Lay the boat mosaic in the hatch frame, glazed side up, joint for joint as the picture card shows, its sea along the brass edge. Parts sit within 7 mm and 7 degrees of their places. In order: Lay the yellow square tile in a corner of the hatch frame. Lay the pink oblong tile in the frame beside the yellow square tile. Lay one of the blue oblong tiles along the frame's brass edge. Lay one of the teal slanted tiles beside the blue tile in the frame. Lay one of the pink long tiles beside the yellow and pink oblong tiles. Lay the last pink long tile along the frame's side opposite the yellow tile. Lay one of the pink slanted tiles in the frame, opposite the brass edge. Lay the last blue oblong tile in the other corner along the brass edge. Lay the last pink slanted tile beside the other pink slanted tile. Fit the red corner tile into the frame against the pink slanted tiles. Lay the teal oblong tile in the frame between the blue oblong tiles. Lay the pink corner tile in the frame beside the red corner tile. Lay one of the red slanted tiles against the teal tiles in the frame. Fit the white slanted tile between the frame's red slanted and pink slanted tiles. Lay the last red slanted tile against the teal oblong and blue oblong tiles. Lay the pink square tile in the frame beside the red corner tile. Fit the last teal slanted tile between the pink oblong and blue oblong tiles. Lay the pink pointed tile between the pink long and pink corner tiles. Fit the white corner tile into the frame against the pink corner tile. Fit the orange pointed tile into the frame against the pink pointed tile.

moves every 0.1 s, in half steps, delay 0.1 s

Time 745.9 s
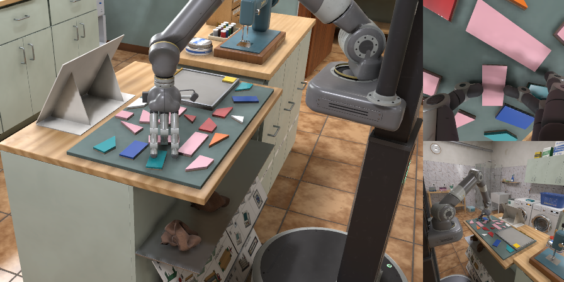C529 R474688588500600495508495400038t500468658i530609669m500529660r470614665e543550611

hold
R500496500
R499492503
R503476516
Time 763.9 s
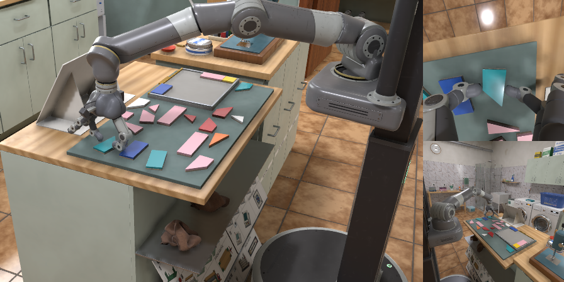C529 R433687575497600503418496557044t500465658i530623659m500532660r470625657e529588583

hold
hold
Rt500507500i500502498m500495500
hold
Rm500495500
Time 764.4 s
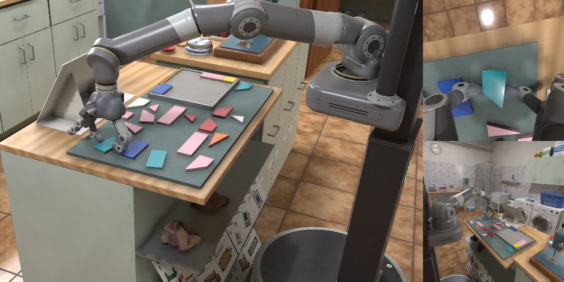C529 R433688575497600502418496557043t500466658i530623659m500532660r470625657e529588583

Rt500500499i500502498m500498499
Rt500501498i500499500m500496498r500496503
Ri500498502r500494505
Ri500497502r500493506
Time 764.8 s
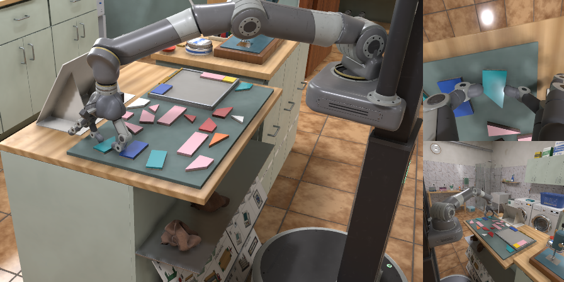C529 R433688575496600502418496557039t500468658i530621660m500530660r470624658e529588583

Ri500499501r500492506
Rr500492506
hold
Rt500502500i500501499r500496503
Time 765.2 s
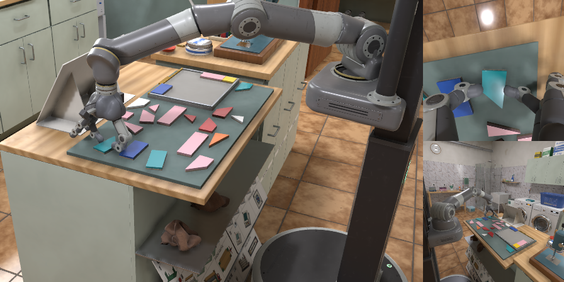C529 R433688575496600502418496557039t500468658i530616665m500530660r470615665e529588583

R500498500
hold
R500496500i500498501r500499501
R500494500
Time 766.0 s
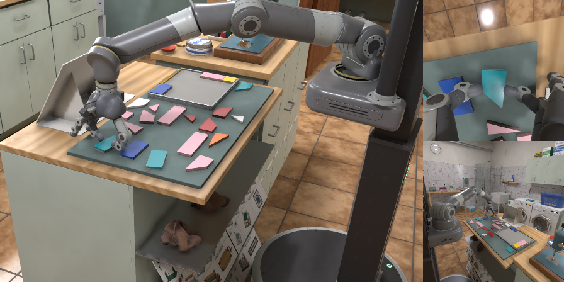C529 R433686576496600503418496557038t500468658i530612666m500530660r470610668e530586583

R527456560500496500500r500501500
R535468577500496500500e520432519
R539480590500494500500e518440524
R541488595499494498500
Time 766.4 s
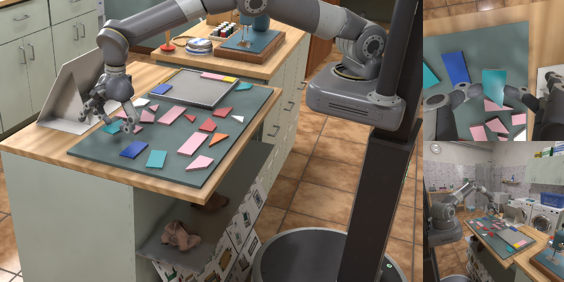C529 R439677588496600502416495554038t500468658i530610668m500530660r470611667e534572586

R543494599501494497500
R543498599502494499500
R542500597502494499500
R542498597500494500500
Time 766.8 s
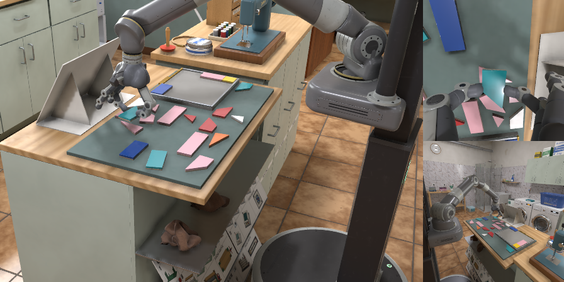C529 R448676610496600502413495550038t500468658i530610668m500530660r470611668e537561595

R542498597499494498500
R542498597501494497500
R542500597502494499500
R542500597500494500500
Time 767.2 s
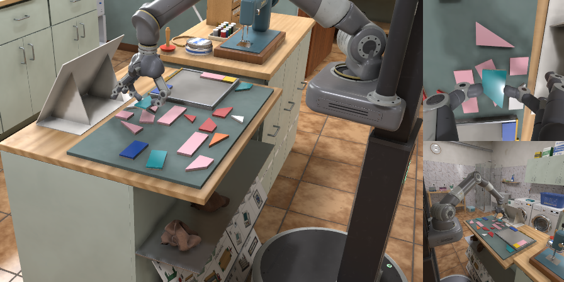C529 R458676632496600502411496545038t500468658i530610668m500530660r470611668e540554606

R542500597500496500500
R541500598500496500500
R542502597501494497500
R540504592502494499500
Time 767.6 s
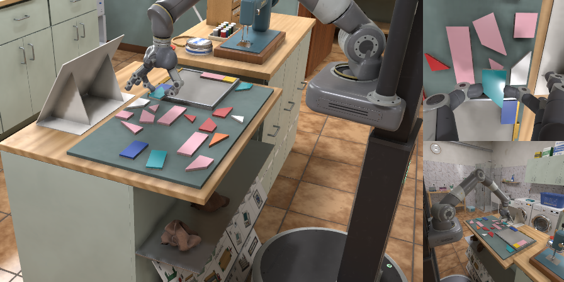C529 R467676653496600501409495542038t500468658i530610668m500530660r470611668e543550618

R535508583500496500500e507500541
R529510566500496500500e502504532
R520512546
R513510527
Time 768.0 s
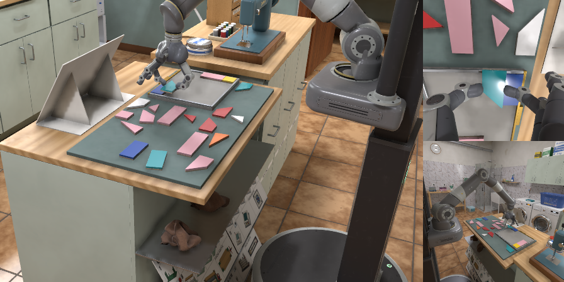C529 R475678672496600501408496538038t500468658i530610668m500530660r470611668e545550628

R505504511
hold
hold
R500506500500498500500
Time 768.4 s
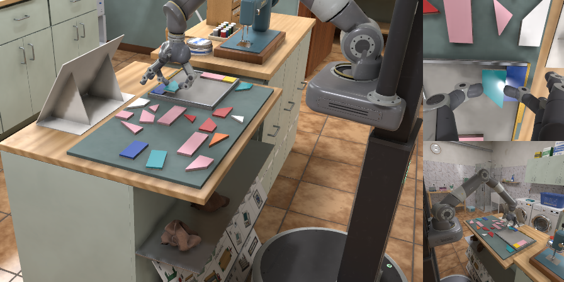C529 R476679675496600502407496538038t500468658i530610668m500530660r470611668e545551630

R498514501499498498500
R498516501
R500514500
R502512499
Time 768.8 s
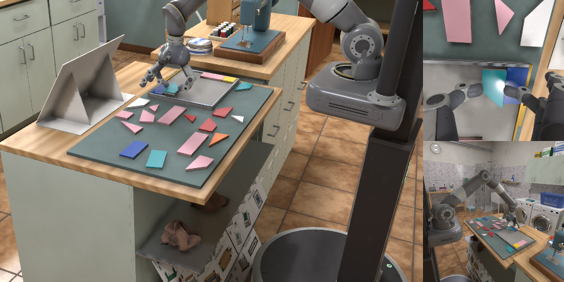C529 R476682675497600501407497537038t500468658i530610668m500530660r470611668e543553630

R500512500
R496508500
R493502499
hold
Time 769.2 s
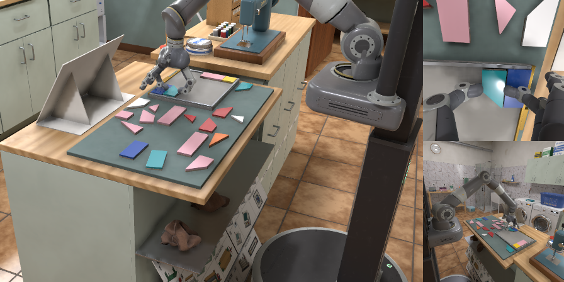C529 R476684675497600501407497537038t500468658i530610668m500529660r470611668e543554631

hold
hold
Rt500501499m500499500
Rt500500499m500499500
Rt500498500m500502500
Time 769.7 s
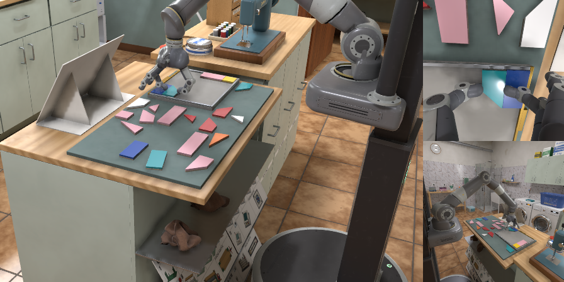C529 R475684675497600501407497537038t500468658i530610668m500529660r470611668e542554631

Rt500497500m500503500
Ri500502499m500502500r500502499
Ri500503498r500503498
R500498500i500503498
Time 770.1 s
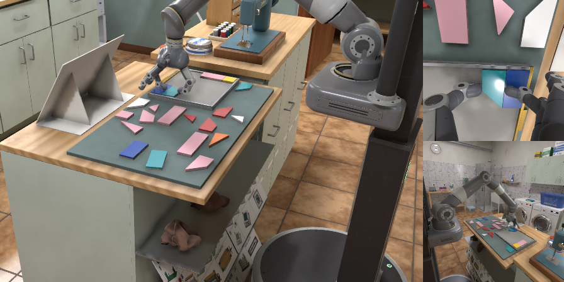C529 R475684675497600501407497537043t500466658i530611667m500531660r470612667e542554631

R500496500i500505496r500504497
R501488493i500508494m500501500
R501476479i500509493
R503470461i500507494r500505496
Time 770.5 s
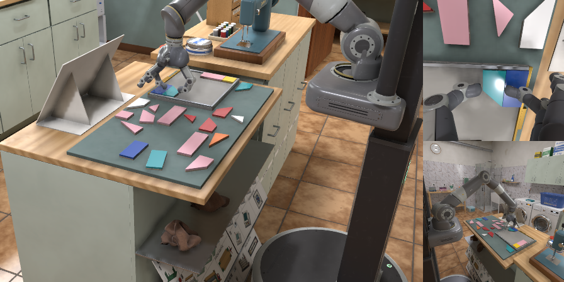C529 R475682674497600501407497537043t500465658i530618662m500532660r470616665e543554630

R504470445i500505496r500505496
R504478429r500505496
R505486418500500500500r500505495
R508496410r500504496
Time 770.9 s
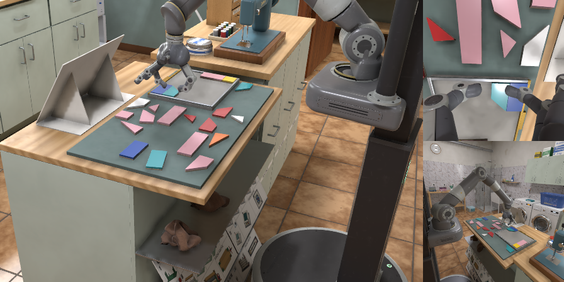C529 R476677661496600501407496537044t500465658i530624657m500532660r470621661e546547623

R507504408r500504496
R506512415r500503497
R506520426500500500500
R504524440
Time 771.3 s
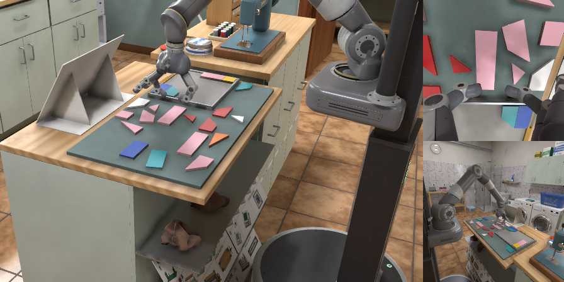C529 R477678641496600502407496537044t500465658i530624657m500532660r470620661e548543613

R502524454r500503497
R500520473r500503497
R502510490r500506494
R502502499
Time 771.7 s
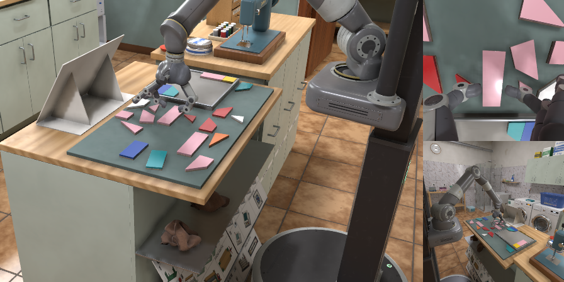C529 R478683633496600502407496537044t500465658i530624657m500532660r470617663e547545608

hold
hold
R499514503
R501526502
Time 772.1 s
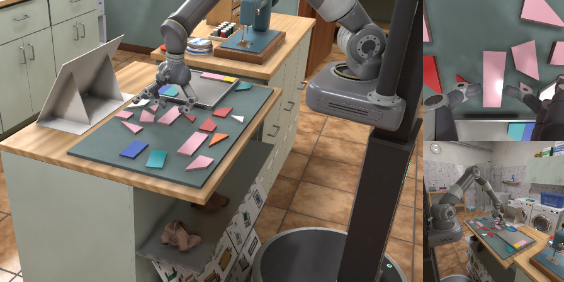C529 R478683633496600502407496537044t500465658i530624657m500532660r470619662e547545608

R500524500
R500516500
hold
hold
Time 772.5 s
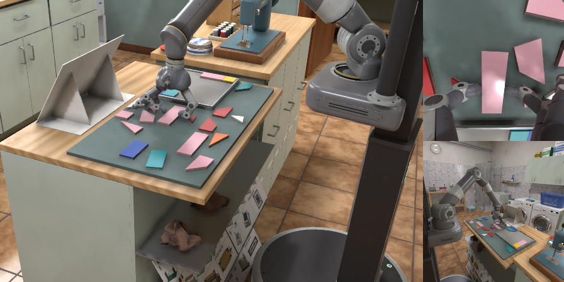C529 R478688633496600502407496537044t500465658i530624657m500532660r470619662e545547609

Rr500503497
hold
Rt500506500m500496500r500506495
Rt500507500m500490500
Rm500490500
Rt500500499m500499500
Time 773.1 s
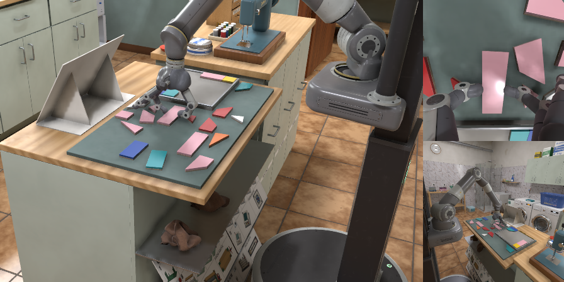C529 R478688633496600502407496537038t500468659i530624657m500529661r470623659e545547609

Rt500502498i500498502m500497497r500500499
Rt500503498i500493506m500495497r500495504
Rr500493506
Rt500504499i500492506r500492506
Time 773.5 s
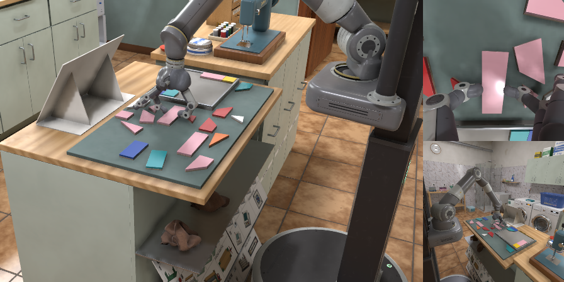C529 R478688633496600502407496537038t500468658i530621660m500529660r470621660e545547609

Ri500492506r500492506
Ri500492506r500492506
Ri500492505r500492505
Ri500492505r500492505
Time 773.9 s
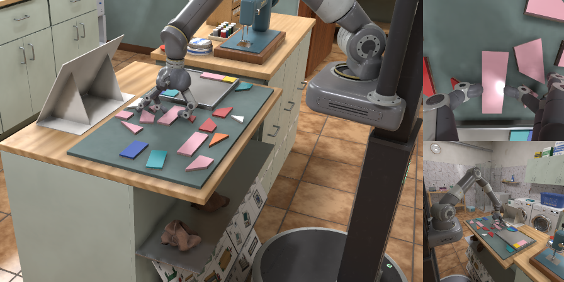C529 R478688633496600502407496537038t500468658i530612667m500529660r470613666e545547609

Rr500493504
Ri500493504r500492505
hold
R502502499
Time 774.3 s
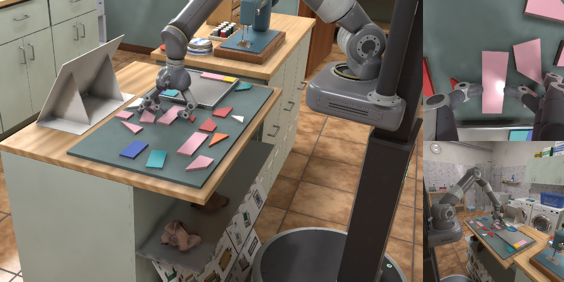C529 R478688633495600502407495537038t500468658i530604672m500529660r470609669e545547609

hold
R502500499
Ri500498501r500496502
R500498500
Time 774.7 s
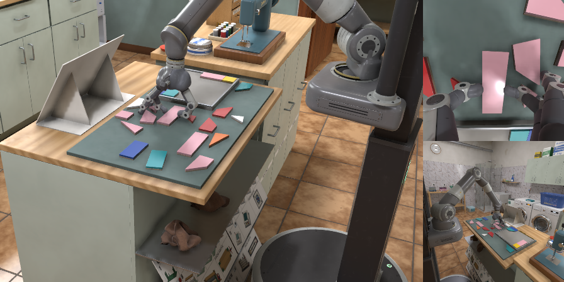C529 R478688633496600502407495537038t500468658i530602673m500530661r470603672e545547609

R500496500
R500494500
R500492500
R500482500
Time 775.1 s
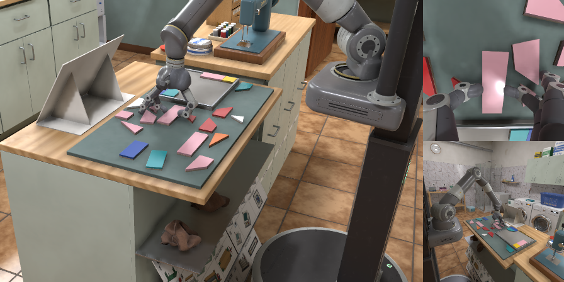C529 R478687633496600502407496537038t500468658i530601673m500530661r470601674e546547609

R502474504500498500500
R507468514500492500500
R515466531500482500500
R523468549500470500500
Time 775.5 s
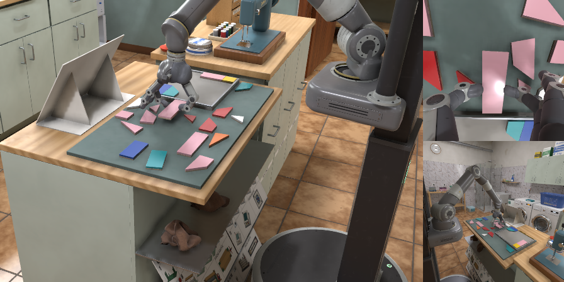C529 R479681635496600502406495532038t500468658i530601674m500530661r470600674e548544609

R531474565500462500500e523478544
R536482580500454500500e524484555
R541488589499446498500e526488567
R545494594499444498500e524492573
